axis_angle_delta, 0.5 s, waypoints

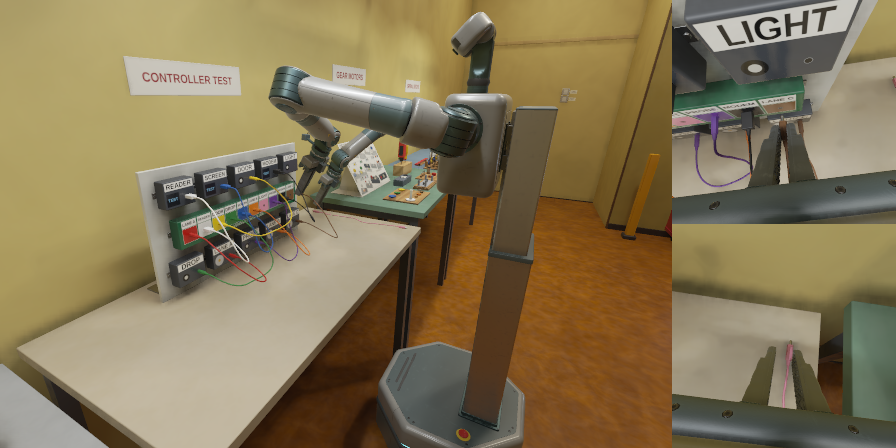R 765 -218 64, 49 0 -87, 0 -100 0, 24. L 653 100 207, 50 1 -87, 1 -100 0, 10. Base. Camera -107 1194 564, 45 -82 -35, -88 -48 1

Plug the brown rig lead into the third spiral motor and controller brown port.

right position: 1.5 -2.4 -0.8; rotation: -0.21 -0.92 -0.32 0.6
left position: 0.5 -0.2 -1.0; rotation: -0.94 -0.02 0.33 0.6; gripper: 0.0
base: 0.0 -0.1 0.0
